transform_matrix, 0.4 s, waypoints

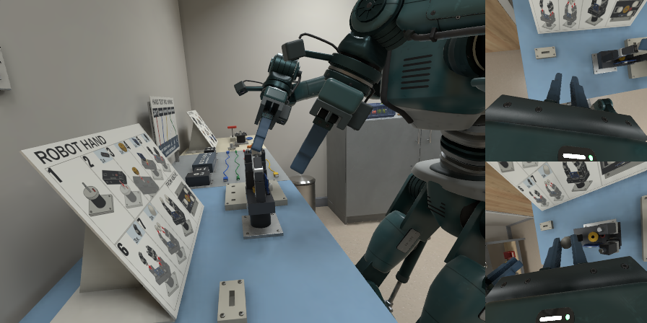R 475 63 201, 41 43 -80, 8 -90 -44, 20. L 424 247 206, 47 -17 -86, -34 -94 0, 18. Base. Camera 520 631 301, -2 -97 -22, -100 4 -8
right matrix: 0.908 0.084 0.410 0.475 -0.112 -0.895 0.431 0.063 0.403 -0.438 -0.804 0.201; gripper: 0.020
left matrix: 0.814 -0.338 0.473 0.424 -0.290 -0.941 -0.173 0.247 0.503 0.004 -0.864 0.206; gripper: 0.018
base: 0.000 0.000 0.000

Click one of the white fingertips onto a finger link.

right matrix: 0.912 0.082 0.403 0.475 -0.107 -0.899 0.425 0.069 0.397 -0.430 -0.811 0.187; gripper: 0.000
left matrix: 0.814 -0.338 0.472 0.425 -0.290 -0.941 -0.174 0.247 0.503 0.004 -0.864 0.205
